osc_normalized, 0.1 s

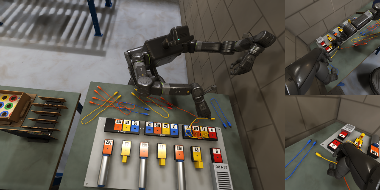R 675 13 907, 8 45 -89, 98 -20 -1, 12, tips 17 28 107, 18 66 108, 6 43 74, -10 41 66, -21 39 59. L 541 201 1106, -19 -18 -97, -71 71 0, 12, tips 17 -28 106, 18 -66 107, 7 -44 74, -10 -40 66, -21 -39 60. Base. Camera 755 -577 1742, -39 27 -88, 44 89 8

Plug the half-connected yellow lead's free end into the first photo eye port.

[0.077, 0.101, -0.057, 0.015, 0.000, -0.098, 0.75, 0.000, 0.000, 0.000, 0.000, 0.000, 0.000, 0.000, 0.000, 0.000, 0.000, 0.000, 0.000, 0.000, 0.000, 0.000, -0.001, 0.002, 0.000, 0.000, 0.000, 0.000, 0.74, 0.000, 0.000, 0.000, 0.000, 0.000, 0.000, 0.000, 0.000, 0.000, 0.000, 0.000, 0.000, 0.000, 0.000, 0.000, 0.000, 0.000, 0.000]
